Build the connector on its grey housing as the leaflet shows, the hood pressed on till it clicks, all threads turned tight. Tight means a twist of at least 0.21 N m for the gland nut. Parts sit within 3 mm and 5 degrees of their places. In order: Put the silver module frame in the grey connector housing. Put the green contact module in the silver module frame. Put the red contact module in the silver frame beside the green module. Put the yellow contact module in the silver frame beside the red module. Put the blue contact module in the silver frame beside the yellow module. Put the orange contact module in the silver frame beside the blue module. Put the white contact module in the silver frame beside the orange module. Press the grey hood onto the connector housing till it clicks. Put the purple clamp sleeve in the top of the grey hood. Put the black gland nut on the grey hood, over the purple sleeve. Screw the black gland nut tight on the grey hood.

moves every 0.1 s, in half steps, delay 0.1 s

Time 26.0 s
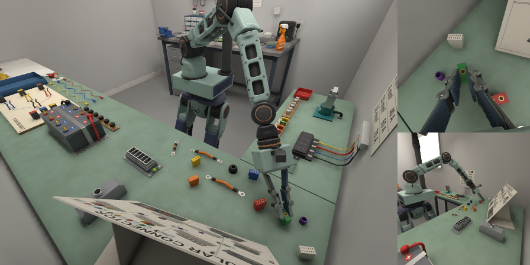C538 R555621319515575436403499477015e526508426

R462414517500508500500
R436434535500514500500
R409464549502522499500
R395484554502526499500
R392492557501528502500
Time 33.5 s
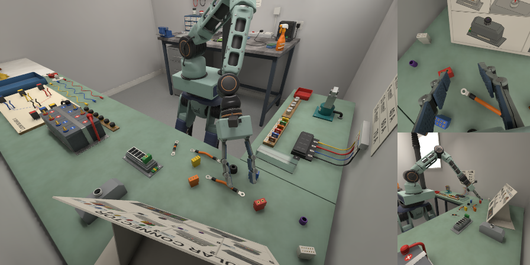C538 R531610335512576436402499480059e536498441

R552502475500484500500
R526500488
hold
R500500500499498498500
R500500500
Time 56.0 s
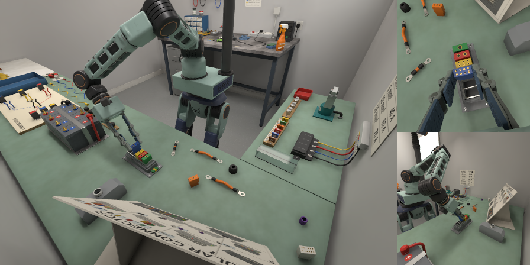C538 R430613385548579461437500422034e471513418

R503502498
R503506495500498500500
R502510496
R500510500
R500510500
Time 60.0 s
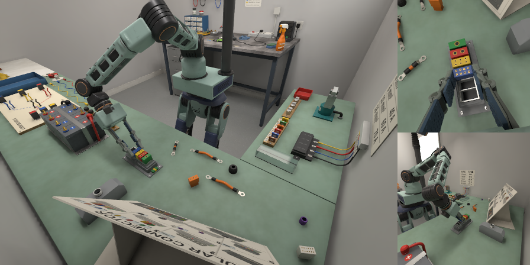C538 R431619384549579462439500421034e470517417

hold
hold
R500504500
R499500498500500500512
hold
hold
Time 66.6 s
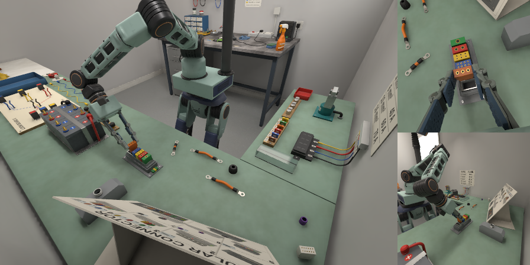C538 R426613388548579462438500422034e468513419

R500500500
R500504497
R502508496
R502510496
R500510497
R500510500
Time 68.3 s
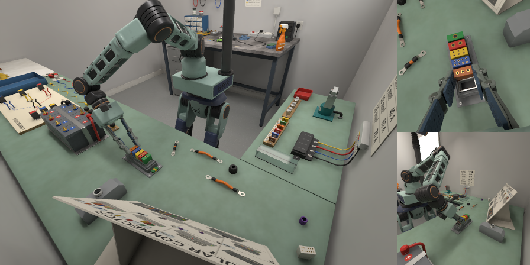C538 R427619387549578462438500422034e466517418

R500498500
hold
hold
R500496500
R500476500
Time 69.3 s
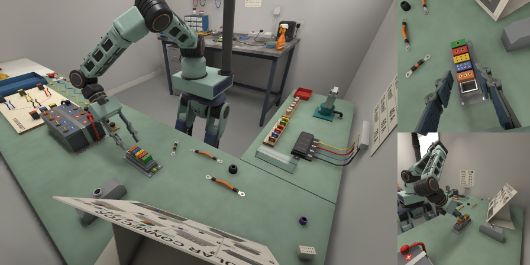C538 R427612387549578461438500422046e464508423

R515484491500504500503e487454535
R543460471500510500500e526442533
R571456452499516498500e560444522
R593478437499520498500e575456512
R600498432499522498500e577468508
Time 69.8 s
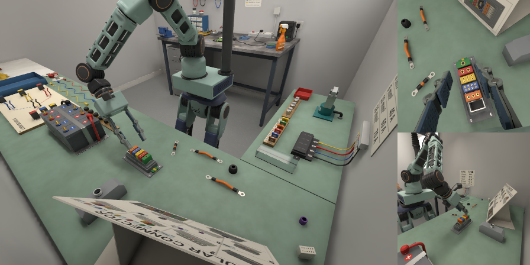C538 R441605377545578455429500429049e473494430

R604502432499524498500e576472509
R604502432499524498500e573476512
R604504432496524498500e570482511
R604506432496524498500e567486511
R601502431499524498500e564490511
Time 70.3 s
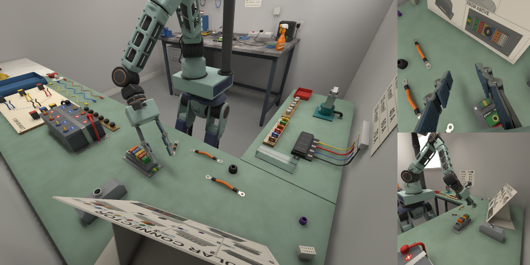C538 R469607358535576445415500447049e492489433

R601502431499524498500e564496511
R601504434497524500500e563502509
R604504432496524498500e565506505
R601504431496524498500e562512502
R601504431497524500500e564518501
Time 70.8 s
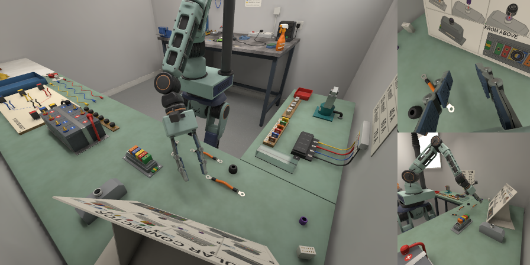C538 R497608340522574437405501468049e510490435

R602504433497524500500
R602502433497524500500
R603504430497524500500
R600504430497524500500
R603504430497524500500
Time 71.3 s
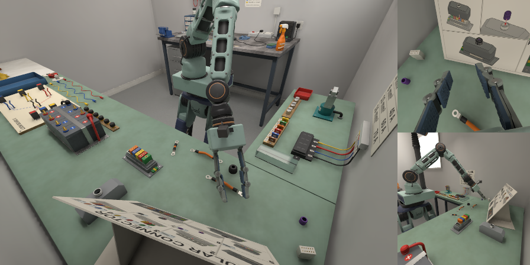C538 R525609321507573432400500490049e522497432

R600502430497524500500
R597502427497524500500
R594502429497522500500
R594502432497518500500
R578500441497510500500
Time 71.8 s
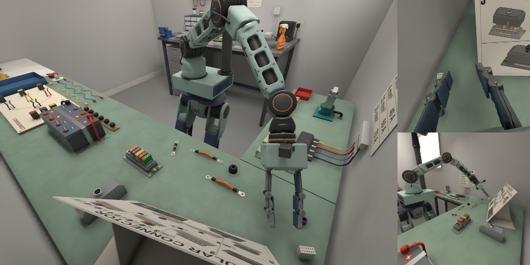C538 R553610304492573432401500512049e525517421

R558500454497504500500
R533498471
R513498487
hold
hold
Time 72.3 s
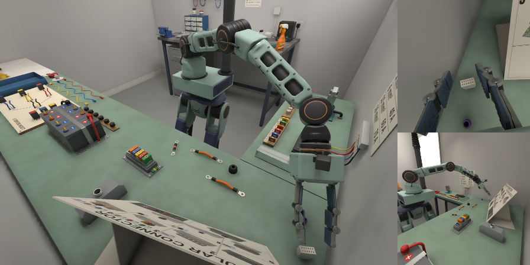C538 R562610297491572432401500514049e528529418

hold
hold
R500518500
R501538502
R504554502498498501500
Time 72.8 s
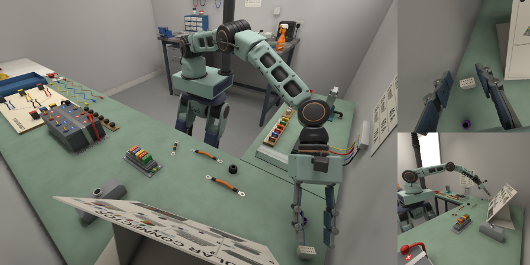C538 R562616297491572431401500513049e529532417

R504554502
R502552503
R501540502
R498522501
hold
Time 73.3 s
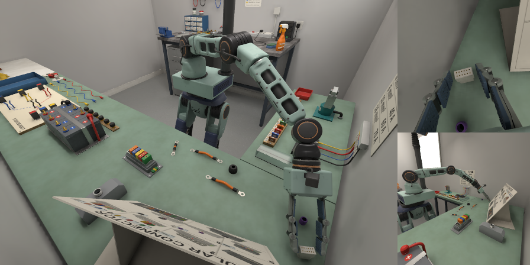C538 R562626298491572431401500513049e531538417

hold
R500500500500500500474
hold
hold
hold
hold
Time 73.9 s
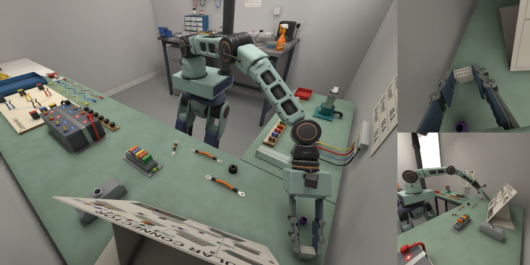C538 R562626298491572431401500513035e531538417

hold
R500496500
R500474500
R498446501500498500500
R481424512500496500500
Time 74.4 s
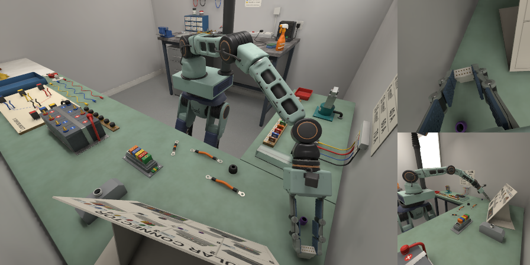C538 R563622298491571431401500512034e530534417

R461414525500492500500e471388525
R433434544500484500500e463374537
R410466560501480502500e463384544
R396490568501478502500
R396498571501478502500
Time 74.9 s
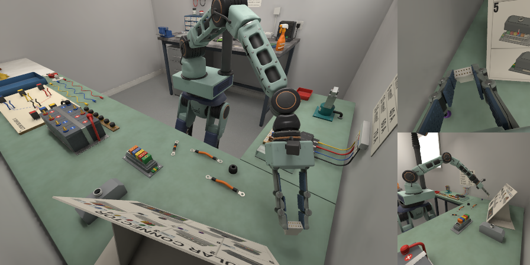C538 R543606310502571429400500497034e523504428

R395504574503478500500
R394500572501478502500
R393496568500480503500
R394496565501480502500
R392498566500478500500e448474498
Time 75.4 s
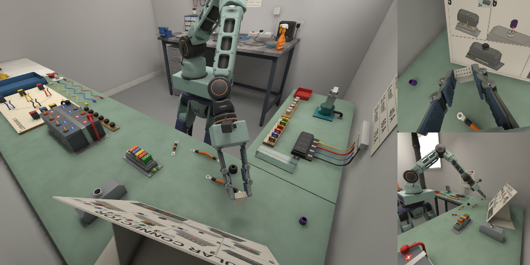C538 R517605328515571431402500479034e524494437

R395498567500476500500e444480493
R393498568501476502500e439484490
R390498568501478502500e433488486
R394498565501478502500e432496485
R395498567501476502500e430502481
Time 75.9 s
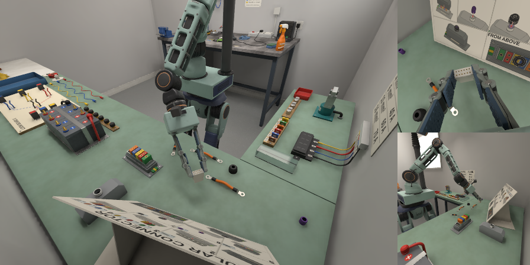C538 R487604347529571435409500459034e507490434

R393498568503476500500e428508480
R390498568501478502500e424514478
R392498566501478502500e420518479
R392498566501476502500e418524480
R392498569500476500500e415528482
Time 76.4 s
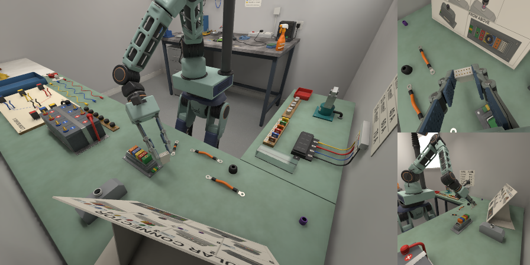C538 R459602366541572444420500441034e486493429

R392498569500478500500e413532486
R392498569500478500500e411534491
R396502568501478502500e411540493
R407516560501482502500e415546495
R424534549500484500500e425552495
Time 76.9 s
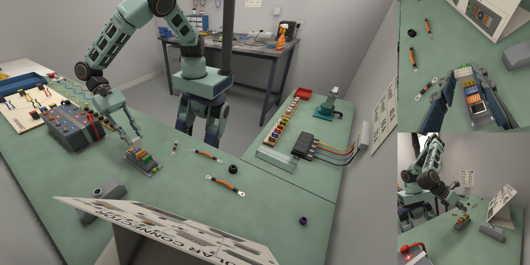C538 R430602385552572454434500425034e462503427

R457548526
R486550508
R500532500
R502510499
hold
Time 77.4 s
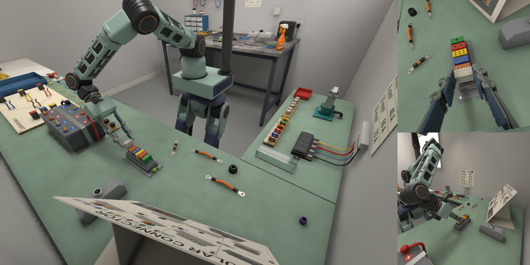C538 R422612390555572457438500421034e455511425

hold
hold
R503502500
R506506501500498500500
R506510501
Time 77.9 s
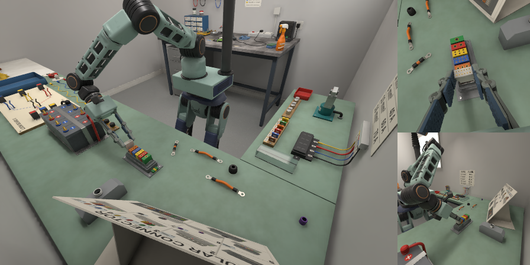C538 R423613390555572457439500421034e455511425

R503512500
R500512500
R500510500
R500510500
R500512500
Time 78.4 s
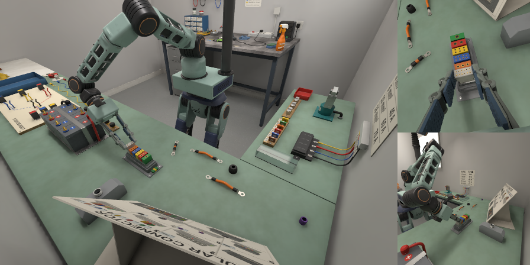C538 R423616390555572458439500421034e454513425

R500512500
R499510498
R499510498
R500512500
R500510500
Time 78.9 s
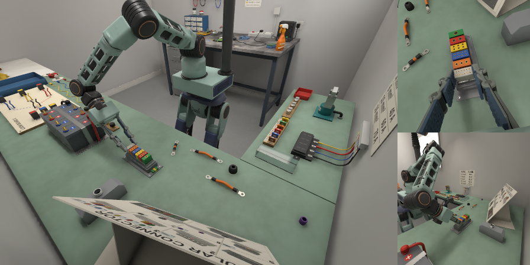C538 R423619390556572458439500421034e453515424

R500508500
hold
hold
R500504500
R500500500500500500512
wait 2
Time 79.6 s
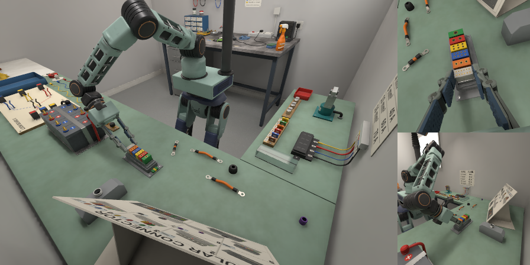C538 R423619390556572458439501421046e453515424

hold
R502494499e506502495
R500474500
R499454496500502500530
R496444478501518502500
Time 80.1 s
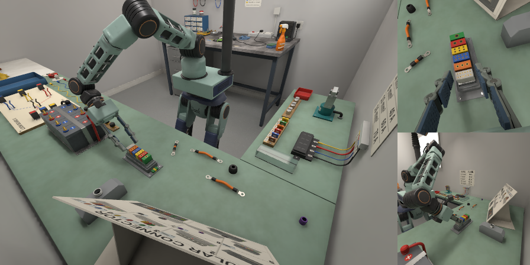C538 R423613389555572457439500421047e455512425

R496450455501536502500
R496472440501548502500e548464503
R493494432503554500500e552476495
R490506429503558500500e553480494
R490510429501558502500e556484494
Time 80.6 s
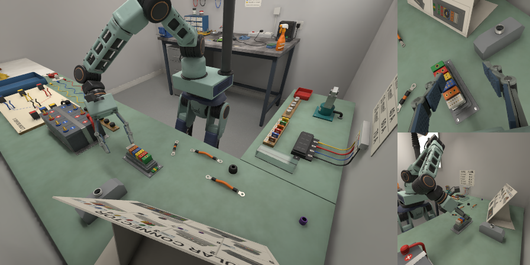C538 R421607374531573439410501455076e468502426

R490512429501558502500e561488493
R491514431501558502500e564492491
R491512431501558502500e565496490
R491512431501558502500e565502490
R491512431501558502500e564510488
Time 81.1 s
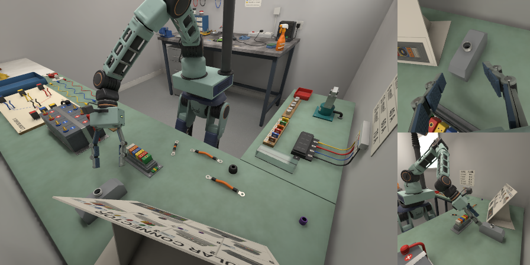C538 R418610355495574433400501509076e484501423

R491514431503558500500e559516487
R493514432504556499500
R493514439504554499500
R494510454503542500500
R496504465501528502500e492506496
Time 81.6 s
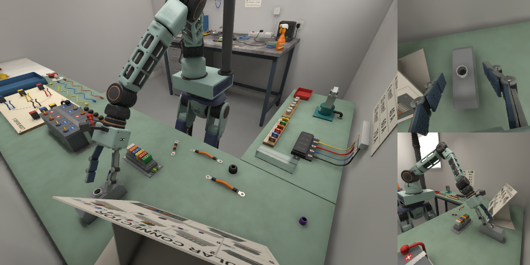C538 R416614338463576446418500557076e492504421

R495500481500514500500
R498500491500506500500
hold
hold
R500516500
